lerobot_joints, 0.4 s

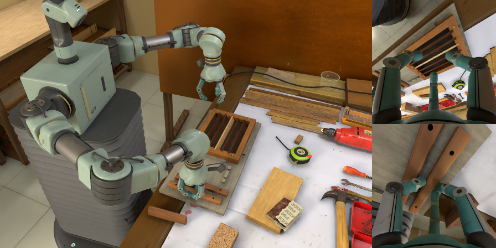R joints 95 33 -105 100 -115 91 -42, 506 -152 30, 1 1 -100, -14 -99 -1, 16, tips 0 -26 147, 3 8 145, -10 8 143. L joints 88 44 -68 108 -140 136 91, 487 221 170, 8 -3 -100, 20 98 -1, 52, tips 0 34 147, 29 -17 147, -29 -17 146. Torso joints 263. Base. Camera 668 -801 911, -21 73 -65, 96 27 -1
{"right_j1.pos": 95.3, "right_j2.pos": 32.8, "right_j3.pos": -105.3, "right_j4.pos": 100.0, "right_j5.pos": -115.4, "right_j6.pos": 91.0, "right_j7.pos": -42.2, "right_grip.pos": 11, "right_thumb_x.pos": 0.0, "right_thumb_y.pos": -26.4, "right_thumb_z.pos": 146.8, "right_index_x.pos": 3.1, "right_index_y.pos": 7.8, "right_index_z.pos": 145.1, "right_middle_x.pos": -9.7, "right_middle_y.pos": 7.9, "right_middle_z.pos": 143.5, "left_j1.pos": 87.9, "left_j2.pos": 43.7, "left_j3.pos": -67.6, "left_j4.pos": 107.5, "left_j5.pos": -139.8, "left_j6.pos": 135.8, "left_j7.pos": 90.6, "left_grip.pos": 36, "left_thumb_x.pos": 0.0, "left_thumb_y.pos": 34.0, "left_thumb_z.pos": 146.8, "left_index_x.pos": 29.2, "left_index_y.pos": -17.2, "left_index_z.pos": 146.6, "left_middle_x.pos": -29.0, "left_middle_y.pos": -17.3, "left_middle_z.pos": 146.3, "t1.pos": 262.9, "forward.pos": 0.0, "left.pos": 0.0, "turn_left.pos": 0.0}

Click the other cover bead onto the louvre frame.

{"right_j1.pos": 96.2, "right_j2.pos": 33.2, "right_j3.pos": -104.8, "right_j4.pos": 100.3, "right_j5.pos": -114.7, "right_j6.pos": 92.3, "right_j7.pos": -43.0, "right_grip.pos": 0, "right_thumb_x.pos": 0.0, "right_thumb_y.pos": -2.4, "right_thumb_z.pos": 135.4, "right_index_x.pos": -16.9, "right_index_y.pos": -10.2, "right_index_z.pos": 127.1, "right_middle_x.pos": 8.3, "right_middle_y.pos": -5.1, "right_middle_z.pos": 130.5, "left_j1.pos": 87.6, "left_j2.pos": 41.5, "left_j3.pos": -68.0, "left_j4.pos": 107.1, "left_j5.pos": -140.1, "left_j6.pos": 135.4, "left_j7.pos": 92.6, "left_grip.pos": 36, "left_thumb_x.pos": 0.0, "left_thumb_y.pos": 34.1, "left_thumb_z.pos": 146.7, "left_index_x.pos": 29.4, "left_index_y.pos": -17.2, "left_index_z.pos": 146.5, "left_middle_x.pos": -28.3, "left_middle_y.pos": -16.7, "left_middle_z.pos": 147.0, "t1.pos": 263.4, "forward.pos": 0.0, "left.pos": -0.1, "turn_left.pos": 0.0}
